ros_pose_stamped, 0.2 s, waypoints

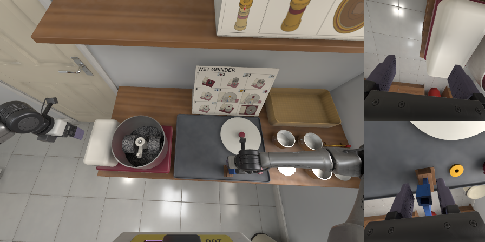R 268 -257 950, 0 0 -100, -4 -100 0, 43. L 370 459 1132, 0 0 -100, -5 -100 0, 94. Base. Head 0 69. Camera 216 0 1672, 36 0 -93, 0 -100 0
right_pose: {position: {x: 0.2684, y: -0.2566, z: 0.9497}, orientation: {x: 1.000, y: -0.020, z: -0.002, w: 0.000}}
right_gripper: {position: 0.0428}
left_pose: {position: {x: 0.3705, y: 0.4593, z: 1.1316}, orientation: {x: 1.000, y: -0.023, z: 0.000, w: 0.001}}
left_gripper: {position: 0.0937}
base: {forward: 0.0000, left: 0.0000, turn_left: 0.000}
head: {pan: 0.000, tilt: 1.200}

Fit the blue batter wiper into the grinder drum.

right_pose: {position: {x: 0.2684, y: -0.2568, z: 0.9493}, orientation: {x: 1.000, y: -0.020, z: -0.002, w: 0.000}}
right_gripper: {position: 0.0028}
left_pose: {position: {x: 0.3704, y: 0.4593, z: 1.1316}, orientation: {x: 1.000, y: -0.023, z: 0.000, w: 0.001}}
base: {forward: 0.0001, left: 0.0001, turn_left: 0.000}
